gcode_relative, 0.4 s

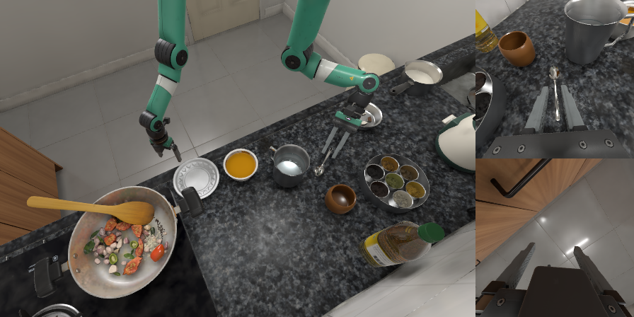R 289 -286 698, 4 -1 -100, 1 -100 1, 80. L 193 340 864, 68 -19 -71, -28 -96 0, 26. Base. Camera 678 197 1595, -45 -19 -87, -30 95 -5

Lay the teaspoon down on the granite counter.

T2 G91 G1 X0.1 Y-0.1 Z53.7
